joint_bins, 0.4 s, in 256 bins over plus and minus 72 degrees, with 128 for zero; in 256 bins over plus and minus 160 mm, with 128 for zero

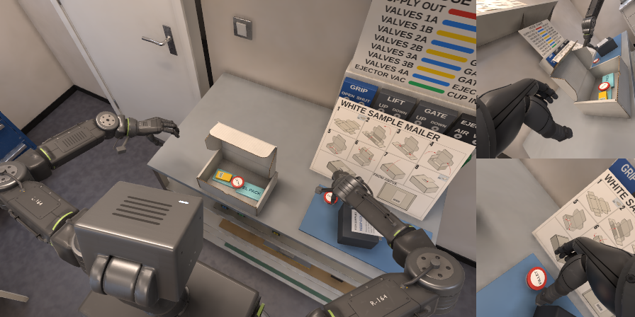R joints 92 46 -116 94 55 -39 59, 594 -204 912, -1 1 -100, 98 20 -1, 78, tips 12 -6 104, 18 85 106, 3 85 105, -10 85 102, -23 82 89. L joints 73 91 -87 102 150 -38 -77, 475 365 1024, 28 -32 -91, -60 68 -43, 58, tips 13 -4 105, 18 -75 105, 3 -75 105, -11 -75 102, -23 -76 91. Torso joints 759. Base. Camera 49 -161 1838, 47 28 -84, 45 -89 -5

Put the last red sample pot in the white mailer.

122 126 128 123 122 132 132 248 128 128 128 128 128 128 128 128 128 128 128 128 128 128 128 128 128 128 128 128 128 128 183 128 128 128 128 128 128 128 128 128 128 128 128 128 128 128 128 128 128 128
